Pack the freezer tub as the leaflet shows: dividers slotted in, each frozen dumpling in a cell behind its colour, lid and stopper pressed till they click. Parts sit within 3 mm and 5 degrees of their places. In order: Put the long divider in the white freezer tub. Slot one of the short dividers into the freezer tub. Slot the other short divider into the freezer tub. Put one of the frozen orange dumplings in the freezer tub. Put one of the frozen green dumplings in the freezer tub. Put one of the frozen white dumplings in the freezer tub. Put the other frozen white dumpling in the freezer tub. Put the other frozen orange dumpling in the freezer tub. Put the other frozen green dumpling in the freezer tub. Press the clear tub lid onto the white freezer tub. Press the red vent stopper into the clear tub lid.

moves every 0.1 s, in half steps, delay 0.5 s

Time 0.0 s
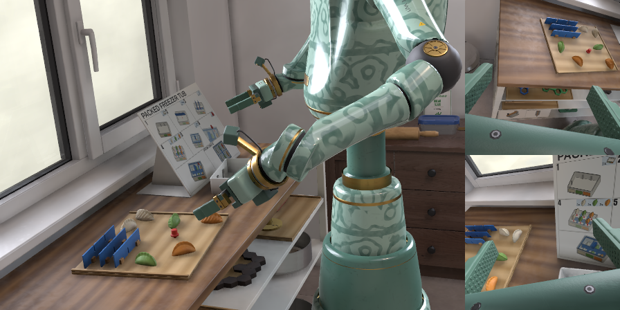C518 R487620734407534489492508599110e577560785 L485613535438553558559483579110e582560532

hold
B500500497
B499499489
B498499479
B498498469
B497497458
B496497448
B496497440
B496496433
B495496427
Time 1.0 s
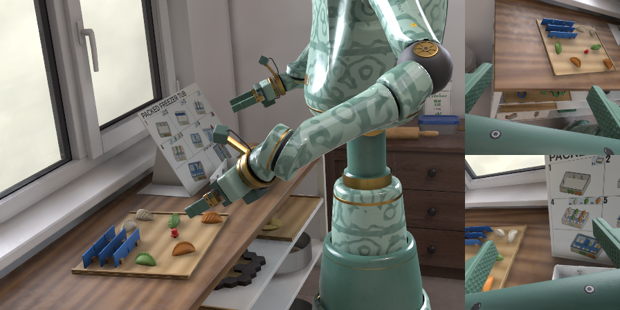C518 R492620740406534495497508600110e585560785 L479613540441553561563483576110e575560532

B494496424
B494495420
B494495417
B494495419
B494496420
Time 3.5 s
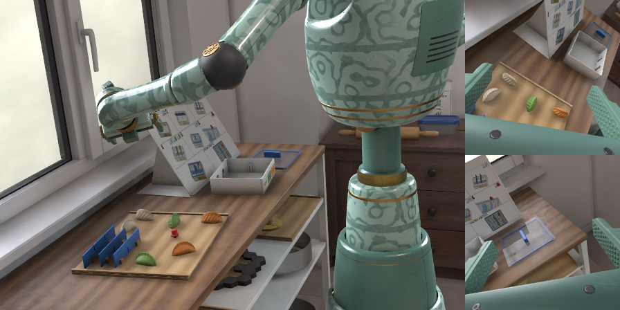C518 R588620778432534565571508570110e684560741 L433613653505553584598481506110e491559577

L459480483461432436500
L457478482461426438500
L457478482462422442500
L459478481463420447500
L457476480463416453500
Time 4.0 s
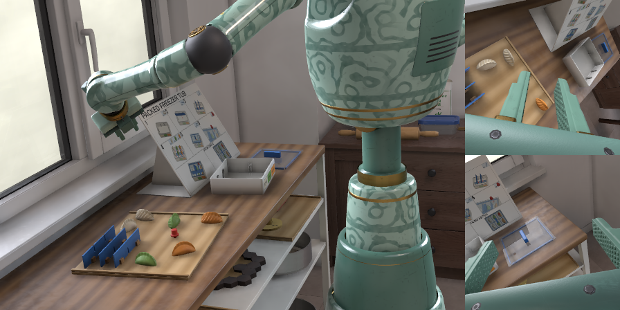C518 R588620778432534565571508570110e684560741 L426609650504569572574450544030e483548577

L457476480462412459500
L459478481463408465500
L461478483463408471500
L459476483464406478500
L461476483465408482500
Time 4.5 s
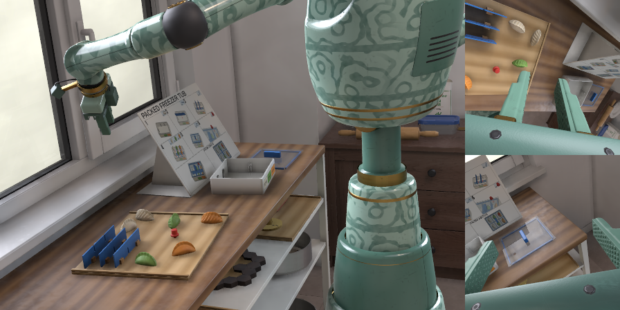C518 R588620778432534565571508570110e684560741 L414604645503589546496454589030e474539584

L467480484470418489500
L474484490475434494500
L481488492482454498500
L488492497488472499500
L496498499494488499500
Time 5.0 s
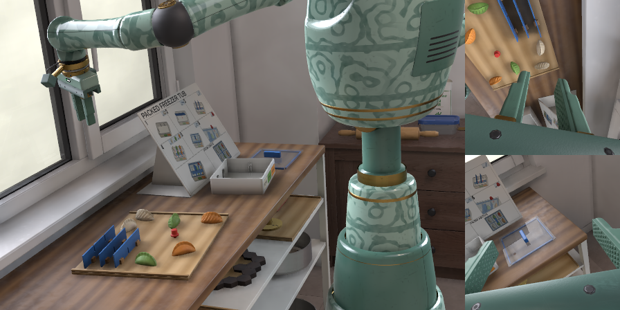C518 R588620778432534565571508570110e684560741 L403597640500599515420491559030e467539598

L500500500498496500500
hold
hold
hold
R500498502
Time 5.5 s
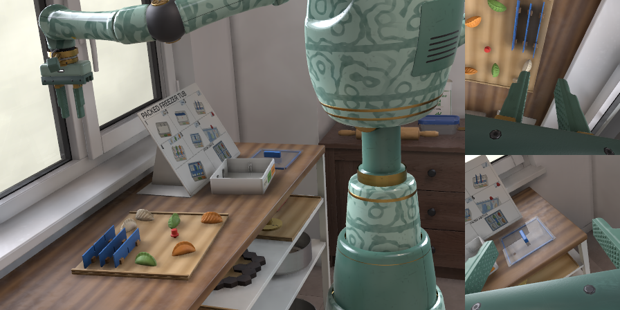C518 R588620778432534565571508570110e684560741 L398594638500600500403500526030e463538606

R497494503504500501500
R492490508510500502500
R489484514513498505500e493508503
R484478517517498506500e490510506
R479472520521498507500e487514505
R473466521524496510500e483518502
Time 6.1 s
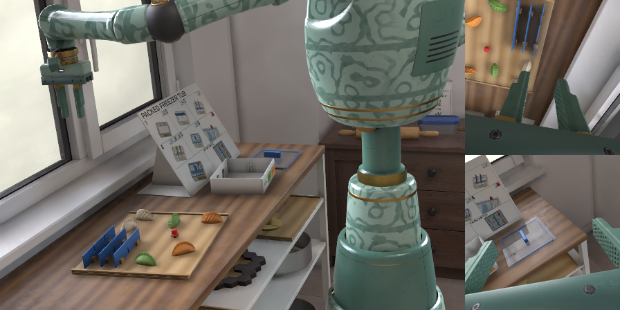C518 R588620779432533566571508570110e684560741 L398594638500600500403500525030e463538606

R468460522530496511500e481520504
R465454519534494514500e476524505 L500500500
R460448516538492515500e474526506
R455442510540490515500e469526509
R450436503544488516500e464526512
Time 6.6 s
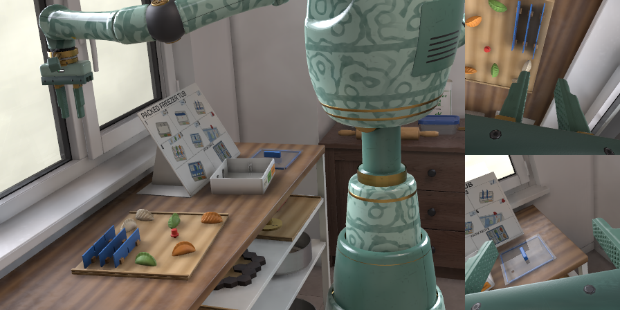C518 R583614783429518568570500572110e681563742 L398594638500600500403500525030e463538606

R446434494545486518500e460528514
R442432485549482519500
R439432472551478520500
R437434459553476518500
R436438447555472519500
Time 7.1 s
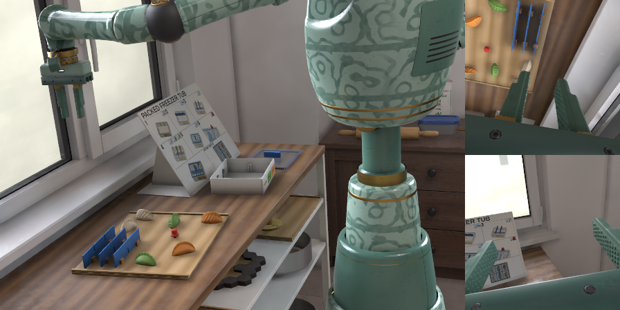C518 R571600787424485563565483574110e674570744 L398594638500600500403500525030e463538606

R432444436558468517500e437520525
R433454425560464514500e435516524
R436468418561462512500e432510528
R438482410562460508500e429504533
R441496409563458504500e427498535
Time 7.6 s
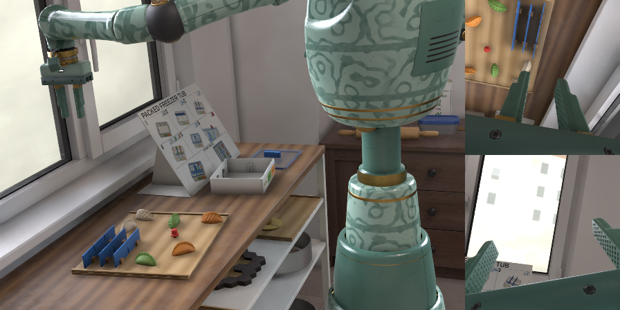C518 R555582778420448531555458572110e661576749 L398594638500600500403500525030e463538606

R446512414564456498500e427492535
R451528419567454495500e423486534
R457544429566456488500e423480534
R459556444567458484500e425474534
R466564462568462480500e425470532
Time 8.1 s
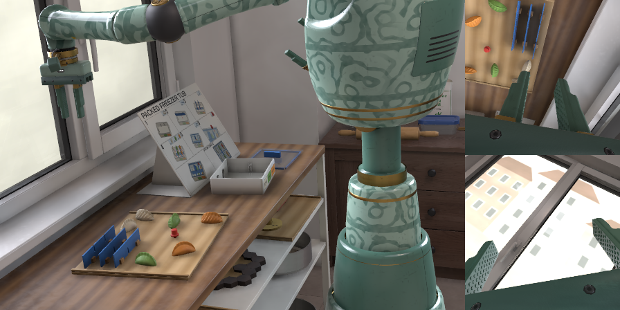C518 R537575757426440471538426556110e642579756 L398594638500600500403500525030e463538606

R469570483569466477500e428464529
R472572504570470473500e430458527
R476572523570474471500e431456523
R480564543570480471500e437452523
R484554562568484470500e440450519
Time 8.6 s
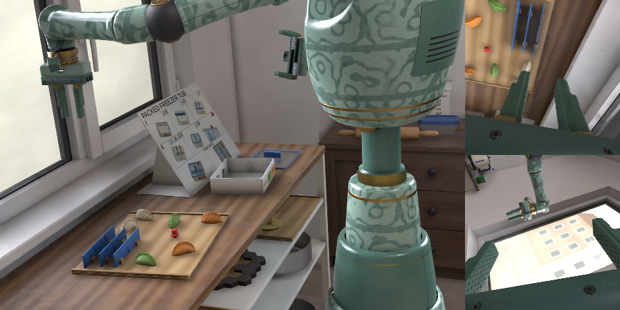C518 R525587740444481419513402514110e622574764 L398595638500600500403500525030e463538606

R486546579566488470500e443448516
R489532588564494469500e448448513
R489518594564498471500e453450508
R492504599561502475500e457450509
R494492599556504478500e462452506
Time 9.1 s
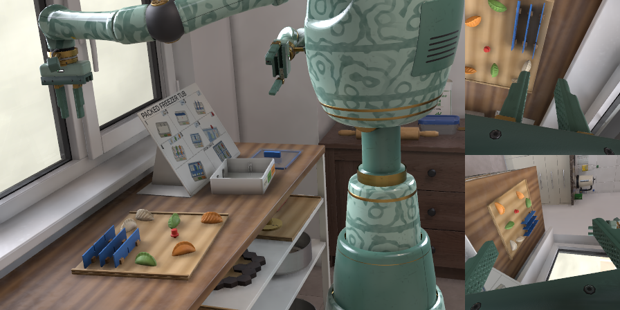C518 R519604747467545417492411455110e604563770 L398594638500600500403500525030e463538606

R495482595550506478500e465456500
R498476592547508482500e469460501
R498472582542508485500e475464501
R500468572538506488500e480466500
R501468560531506489500e482472496
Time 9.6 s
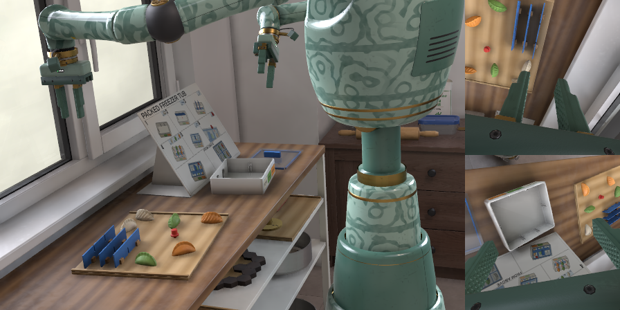C518 R517608772485587454475452416110e592549772 L398594638500600500403500525030e463538606

R502470548525506491500e486478497
R502476537520506494500
R501482525515504497500
R501490513509502498500
R501496504
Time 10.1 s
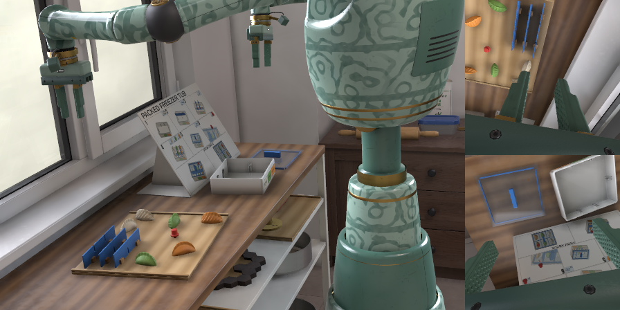C518 R516601793497599489465488407110e585540772 L398594638500600500403500525030e463538606

hold
hold
R502500500
hold
hold
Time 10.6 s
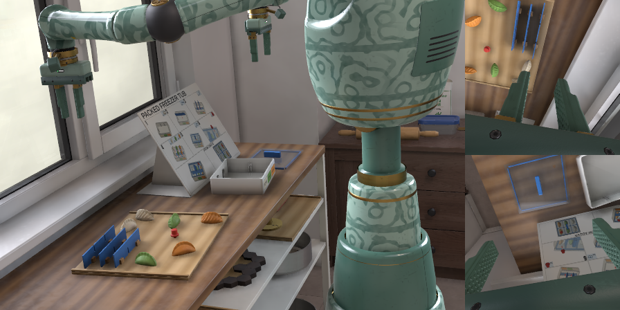C518 R516597799500600500461500408110e584537772 L398594638500600500403500525030e463538606

R502498498
hold
hold
hold
R502502500 L500502500
R502508500e500510500 L500508500e500508498
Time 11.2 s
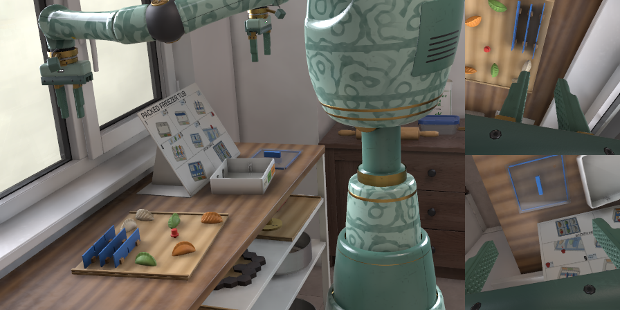C518 R517597799500600500461500408110e584537772 L398594638500600500403500525030e463538606

R500518500e502518502 L502518500e499516496
R500530498e501526504 L502528500e499524496
R500536500e501532504 L500536500e498530498
R502546500e501540504 L500544500e498536498
R502548500e501544506 L500546500e498540498
R502546500e503544507 L500544500e498540498
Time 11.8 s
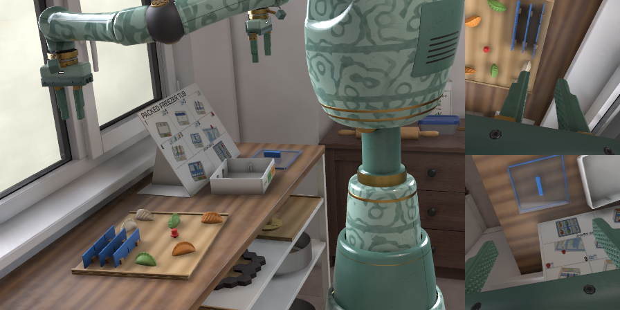C518 R517599799500600500461500408110e584539772 L398597638500600500403500525030e463540606

R500540500e503540507 L502540500e498538498
R502536498e503538507 L502536498e499536496
R502534498e501536506 L500534498e498534498
R500532500e501532506 L500532498e497530497
R500534500e500534508 L500534500e497532497
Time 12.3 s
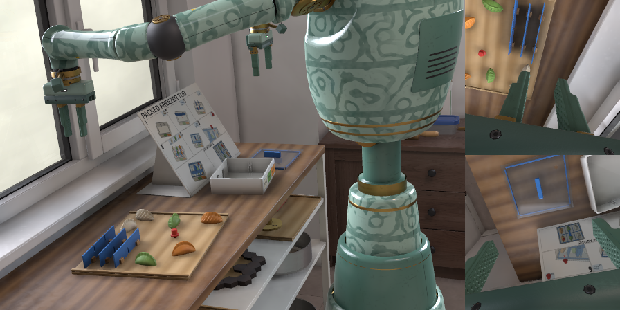C518 R517611799500600500461500408110e584549774 L398608638500600500403500525030e463549606

R500536500e502536509 L500534500e497534497
R502538498e502538509 L500536500e497536497
R502534498e502536509 L502534500e497534495
R502534500e500536508 L502534500e497534497
R500532500498500500500e500534508 L500532498e497532497
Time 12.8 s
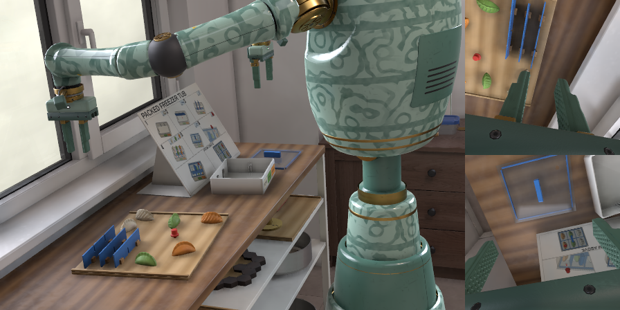C518 R517620799500600500461500408110e585559776 L398618638500600500403500525030e462558605

R500534500e500538510 L500534498e497534495
R500540498e504542511 L500540500e497538495
R502540500e504542511 L502540500e497538497
R502538500e504540511 L502538500e497536497
R502538500e504540511 L500536498e497536497
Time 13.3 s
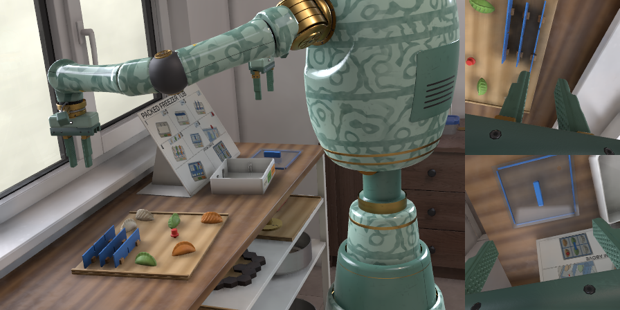C518 R517630799500600500461500408110e586568778 L398627638500600500403500525030e462567604

R500538498e503540513 L500536500e497536497
R500540498e503542513 L500540500e497538497
R500538500e503542513 L502540500e497536495
R502540500e503544513 L502540498e497538495
R502538498e503542513 L502536498e497536495
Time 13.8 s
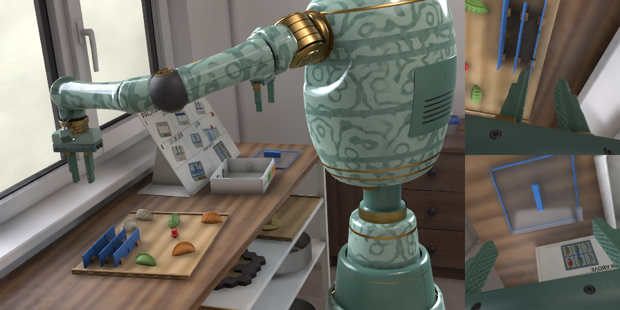C518 R517640799500600499461499408110e587579781 L398638638500600500403500525030e461577603

R502538498e503542513 L500538498e497536497
R500536500e503540515 L500536500e497534497
R500532500e502538517 L500532500e495532495
R500520500e505530515 L500520500e497526493
R502508498502500500500e504518509 L502510498e499514496
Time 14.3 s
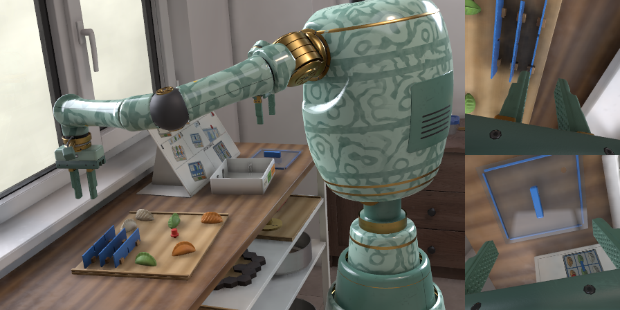C518 R517651799500600499461499408110e588591784 L398649638500600500403500525030e460587602

hold
hold
hold
hold
L500500500
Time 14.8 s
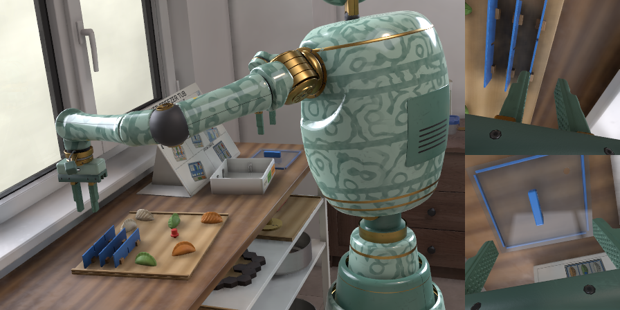C518 R517658799500600500461500408110e589599788 L398656638500600500403500525030e460594600

E505499
E523496
R500500500 E553491
E587485
E617479
E636475
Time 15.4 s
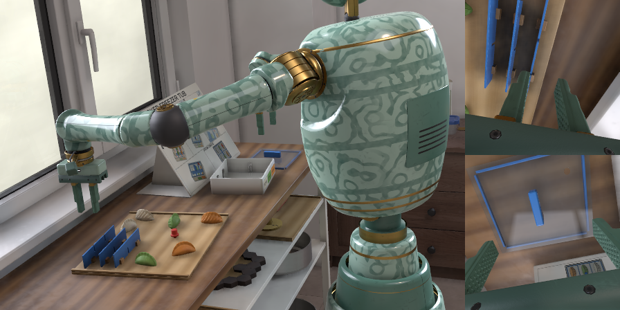C518 R517658799500600500461500408110e589599788 L398655638500600500403500525030e460594600

E644474
E636476
E616480
E585485
hold
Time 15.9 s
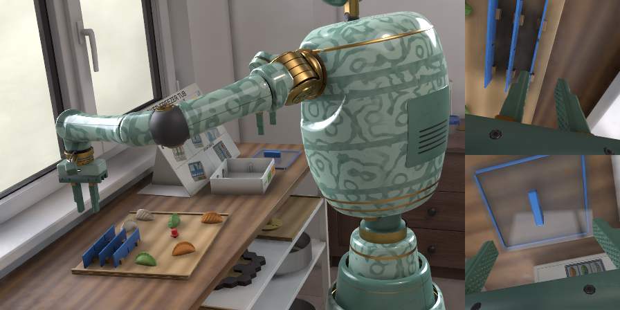C518 R517658799500600500461500408110e588599788 L398656638500600500403500525030e460594600

hold
hold
hold
hold
hold
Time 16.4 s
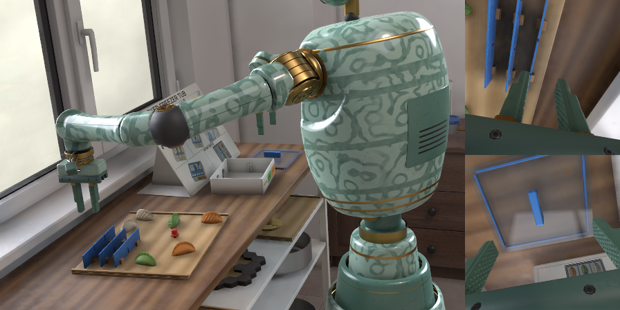C518 R517658799500600500461500408110e588599788 L398656638500600500403500525030e460594600

hold
L504508499500500500497
L506522498
L510544499
L514560498
L514564498500502500500
L510560497
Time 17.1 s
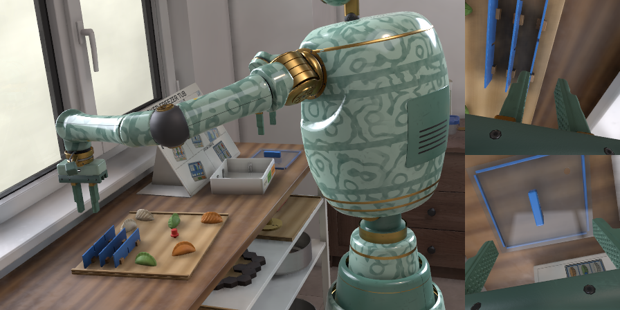C518 R517658799500600500461500408110e588599788 L398656638500600500403500525030e460594600

L506554498
L504548499
L502538499
L502528499
L500514500
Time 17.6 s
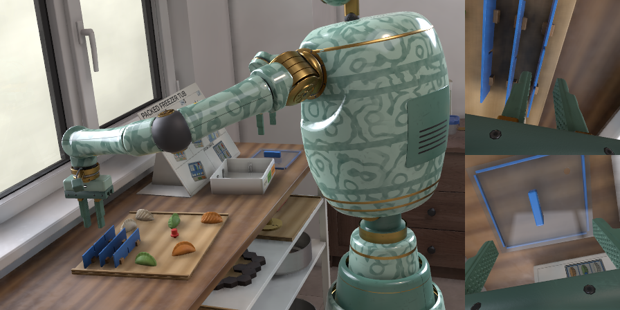C518 R517658799500600500461500408110e588599788 L401669638501600500403501526027e461599600

hold
L500498500
hold
hold
hold
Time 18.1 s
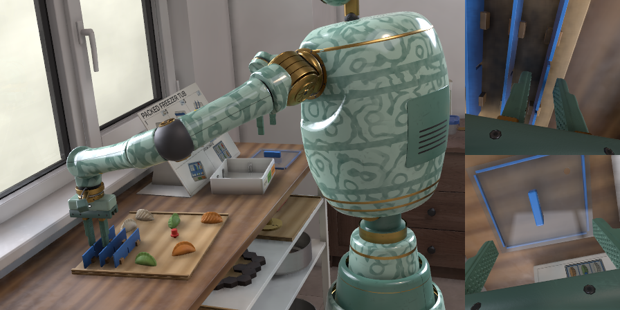C518 R517658799500600500461500408110e588599788 L402680638501600500404501526027e461603602

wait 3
L502498499500500500473
hold
L500498500
L500498500
L500492500
L502478499
L502456499
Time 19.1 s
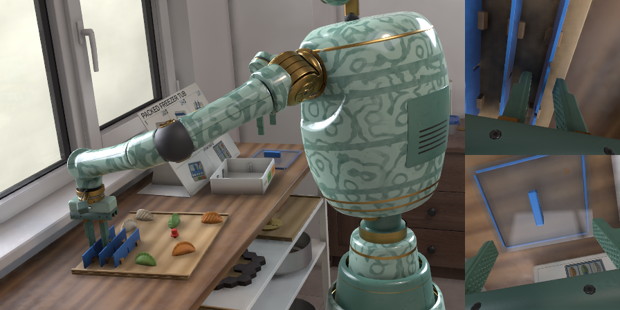C518 R517658799500600500461500408110e588599788 L402680638500600500404500526002e461603602

L502432499
L506416505501500502500
L510410514502500506500
L524418532504500513500
L545432560508500525500
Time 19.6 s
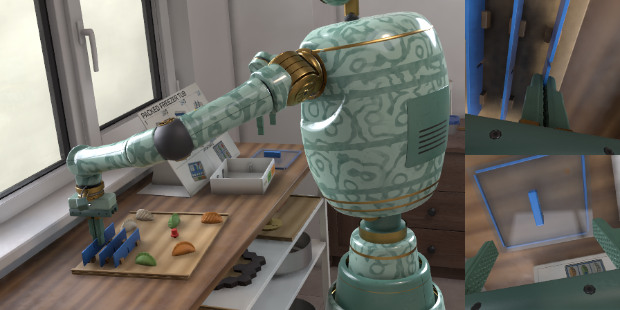C518 R517658799500600500461500408110e588599788 L402675638500600500404500526002e461601601

L565446585510500533500
L581458603512500534500
L588468611512500528500
L591476615515502521500
L593482614514502511500
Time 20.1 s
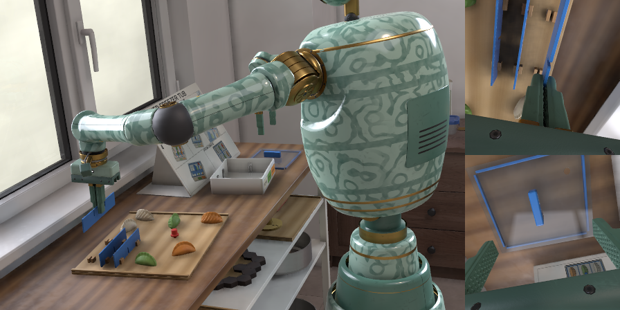C518 R517658799500600500461500408110e588599788 L406654645489599502404489526002e463589593

L595486613513502502500
L597490613513502494500
L597492615514504492500
L597494615512504490500e477550603
L599494614512502490500e480536613
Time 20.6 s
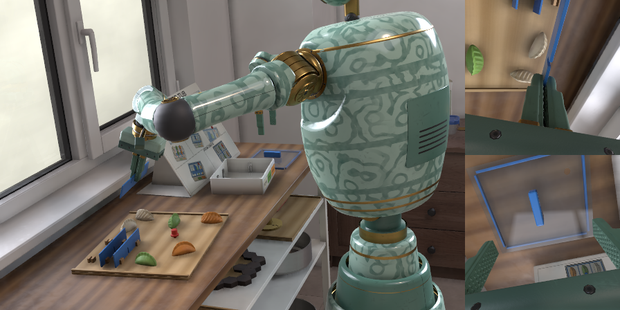C518 R517658799500600500461500408110e588599788 L429646673467593513410464523002e462592595

L599494612509502489500e485524617
L601496612506504486500e494516625
L599500608501502483500e502506633
L601506607492502481500e513494640
L600514604485502479500e528494642
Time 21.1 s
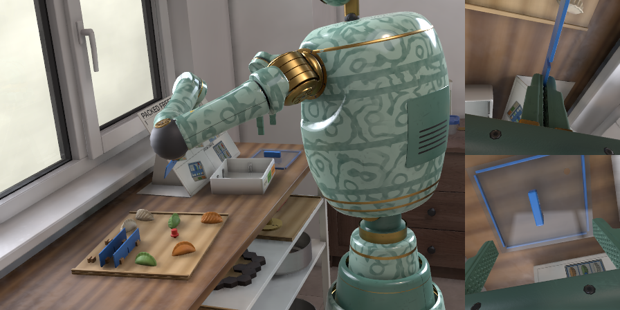C518 R517658799500600500461500408110e588599788 L455644703473593524408468521002e456607621

L596518598479502477500e544496639
L586524585477502478500e547492622
L568532567480500481500e547494592
L544536541487500485500
L520536519
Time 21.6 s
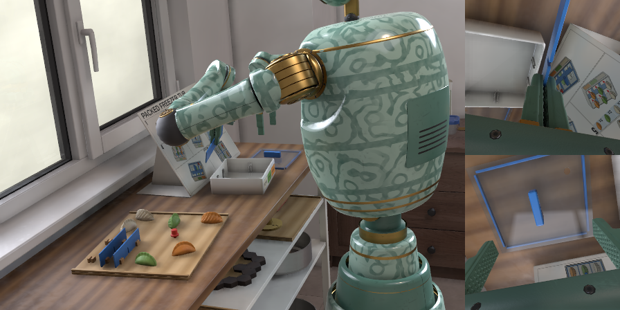C518 R517658799500600500461500408110e588599788 L481645732487597521404482523002e458608657

L506528505499500496500
hold
hold
hold
hold
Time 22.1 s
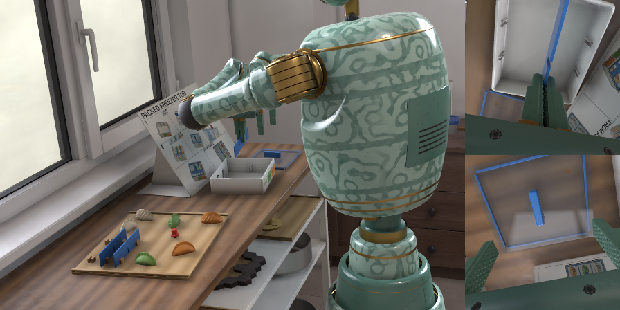C518 R517658799500600500461500408110e588599788 L496653748501600505403500525002e468608678

L498508499
L495520497
L495534497
L495542497
L498538499
L499526498
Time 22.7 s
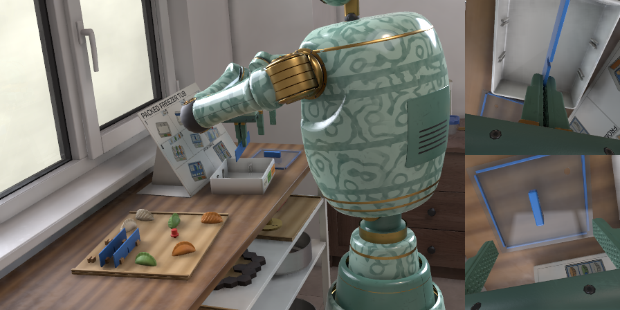C518 R517658799500600500461500408110e588599788 L496655748502600505403500525002e469609678

L501512498
hold
hold
L500500500
L500504500
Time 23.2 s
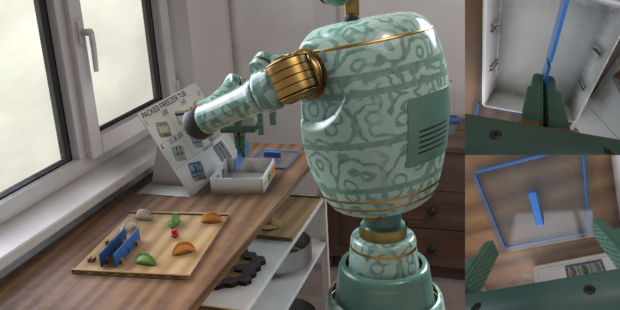C518 R517658799500600500461500408110e588599788 L495664747502600505403500525002e470614676

L502508499
L501510498
L499510498
L499508496
L498506494
L498504494
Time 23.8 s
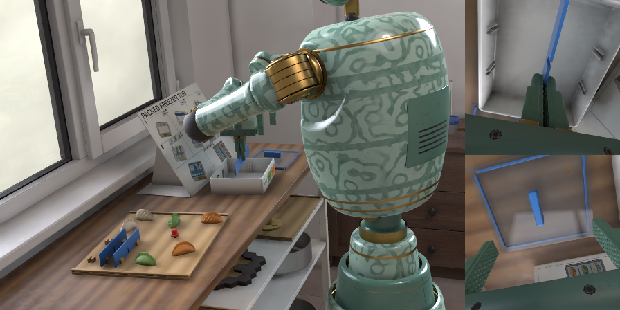C518 R517658799500600500461500408110e588599788 L495666747502600505403500525002e471615676

L499506496
L501508498498500501500
L502510499494500502500
L500510500494500502500
L500510500494500502500
